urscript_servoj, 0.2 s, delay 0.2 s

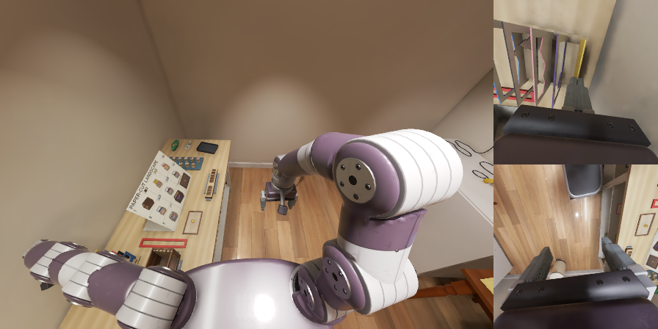R joints -11 2 11 129 0 38 11, 322 -134 426, 0 0 -100, 0 100 0, 94. L joints 71 95 -2 32 -1 54 -77, 235 717 126, -1 0 -100, 10 99 0, 1. Torso joints 914. Base. Camera 21 -2 989, 68 -4 -73, -6 -100 0
servoj([-0.1971, 0.0288, 0.1976, 2.2575, 0.0012, 0.6585, 0.1960]) # right
rq_move(0) # right
servoj([1.2478, 1.6550, -0.0282, 0.5672, -0.0109, 0.9503, -1.3461]) # left
rq_move(253) # left
set_torso([0.914])
set_base([0.000, 0.000, 0.0000])

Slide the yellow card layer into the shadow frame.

servoj([-0.1956, 0.0284, 0.1978, 2.2581, 0.0016, 0.6579, 0.1943]) # right
servoj([1.2491, 1.5621, 0.0091, 0.6478, -0.0108, 0.9244, -1.3477]) # left
rq_move(255) # left
set_base([0.000, 0.000, -0.0003])
